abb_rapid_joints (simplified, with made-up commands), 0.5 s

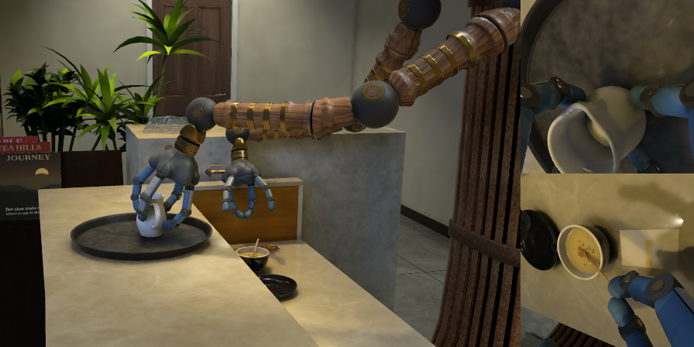R joints 84 36 -80 78 65 -89 130, 568 -448 159, 4 50 -87, -76 -55 -35, 104, tips 0 -108 178, 15 0 179, 0 15 179, -103 0 179. L joints 1 54 -52 48 31 -64 86, 935 -40 286, 42 -13 -90, -62 -76 -18, 66, tips 0 44 178, 42 -1 178, 0 -42 179, -46 -2 178. Torso joints 699. Camera 1177 1543 721, -31 -93 -20, -95 31 2
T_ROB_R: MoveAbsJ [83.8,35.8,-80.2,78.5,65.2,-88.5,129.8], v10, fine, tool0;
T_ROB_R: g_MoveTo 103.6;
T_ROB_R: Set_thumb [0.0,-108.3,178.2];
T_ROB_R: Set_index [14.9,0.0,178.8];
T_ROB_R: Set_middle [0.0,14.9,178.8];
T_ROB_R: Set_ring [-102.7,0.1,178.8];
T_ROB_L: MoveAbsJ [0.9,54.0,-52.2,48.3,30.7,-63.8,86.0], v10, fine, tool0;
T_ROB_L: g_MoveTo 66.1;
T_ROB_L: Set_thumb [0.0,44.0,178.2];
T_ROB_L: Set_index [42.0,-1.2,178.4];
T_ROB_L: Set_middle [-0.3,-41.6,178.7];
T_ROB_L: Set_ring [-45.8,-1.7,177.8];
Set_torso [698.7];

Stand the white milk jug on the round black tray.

T_ROB_R: MoveAbsJ [83.8,35.8,-80.2,78.4,65.2,-88.5,129.8], v10, fine, tool0;
T_ROB_R: g_MoveTo 102.7;
T_ROB_R: Set_thumb [0.0,-107.8,178.0];
T_ROB_R: Set_index [14.5,0.0,178.6];
T_ROB_R: Set_middle [0.0,14.5,178.6];
T_ROB_R: Set_ring [-102.6,0.1,178.8];
T_ROB_L: MoveAbsJ [0.3,53.9,-51.9,46.4,30.7,-62.4,85.5], v20, fine, tool0;
T_ROB_L: g_MoveTo 51.1;
T_ROB_L: Set_thumb [0.0,26.9,172.0];
T_ROB_L: Set_index [14.0,-7.1,166.2];
T_ROB_L: Set_middle [2.7,-12.5,166.5];
T_ROB_L: Set_ring [-15.0,0.3,164.0];
